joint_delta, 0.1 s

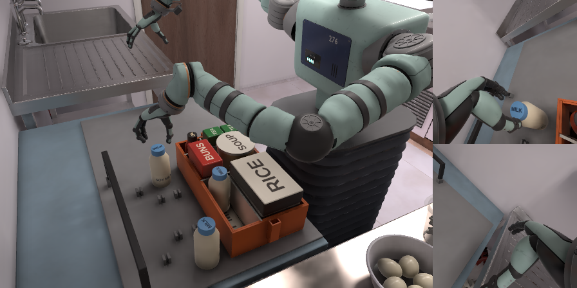R joints 87 112 -85 113 100 -54 47, 461 -460 249, 0 1 -100, 100 -9 0, 81, tips 13 -22 96, 18 101 97, 3 101 98. L joints 77 27 -58 84 75 -80 57, 567 -37 157, 0 0 -100, -82 57 0, 51, tips 13 -8 104, 18 -71 105, 4 -71 105. Torso joints 251. Base. Camera 723 665 649, -34 -73 -59, -91 42 0

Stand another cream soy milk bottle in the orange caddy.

Rt500501501i500500499m500500500 L487496495496482515494500t500500500i500500500m500500500 B500500500
